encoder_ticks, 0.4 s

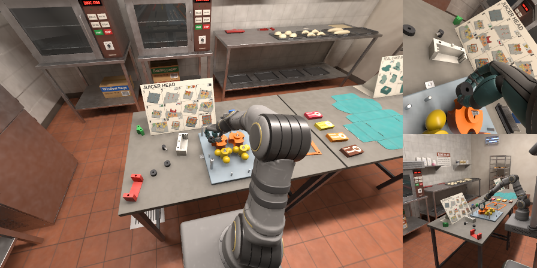R joints 20 22 10 111 49 27 -83, 517 -10 121, 0 0 -100, 86 51 0, 24, tips 13 21 104, 18 58 105, 4 57 105. Torso joints 591. Base. Head -12 47. Camera 18 143 713, 67 -14 -73, -20 -98 0
2280,2296,2162,3310,2606,2360,1108,24,13,21,104,18,58,105,4,57,105,591,0,0,2048,1917,2582

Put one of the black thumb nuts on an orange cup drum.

2345,2427,2155,3085,2506,2612,965,10,14,31,102,17,52,104,3,55,104,591,0,0,2048,1916,2582
